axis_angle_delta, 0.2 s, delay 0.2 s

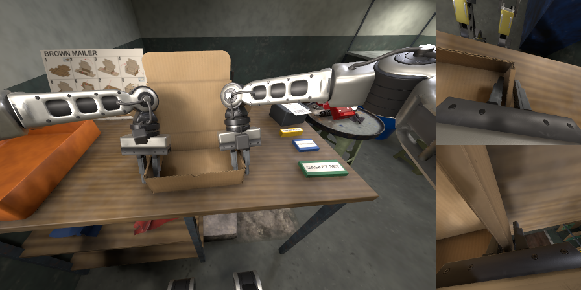R 382 -99 36, -47 -7 -88, 5 -100 5, 21. L 378 158 35, -47 6 -88, 2 100 5, 21. Base. Head -5 42. Camera 122 -7 375, 74 -7 -67, -9 -100 0

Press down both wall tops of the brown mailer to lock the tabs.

right position: 0.0 -0.9 -1.2; rotation: -0.89 0.45 0.11 1.8; gripper: 2.0
left position: -0.1 0.9 -1.2; rotation: 0.82 0.54 -0.18 1.7; gripper: 2.0
base: 0.0 0.0 0.0
head: 0.1 -0.1
